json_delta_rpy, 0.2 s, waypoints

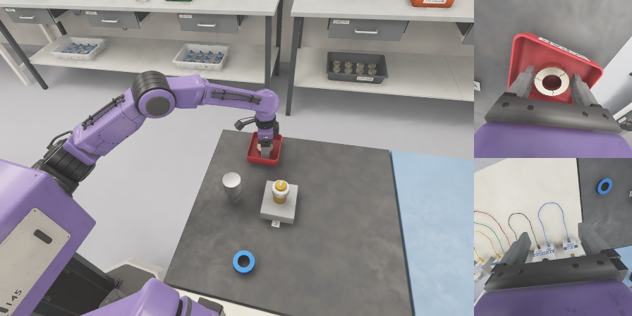R 586 -28 307, 0 0 -100, 0 100 0, 94. L 495 620 16, 0 0 -100, -30 95 0, 72. Base. Camera 668 -23 756, -26 59 -76, 94 33 -7

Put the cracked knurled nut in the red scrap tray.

{"right": {"position": {"x": 0.4, "y": 0.8, "z": -0.1}}, "left": {"position": {"x": 3.3, "y": -9.4, "z": 40.0}, "rotation": {"roll": -0.1, "pitch": 0.4, "yaw": 0.0}}, "base": {"forward": 0.3, "left": 0.0, "turn_left": 0.0}}
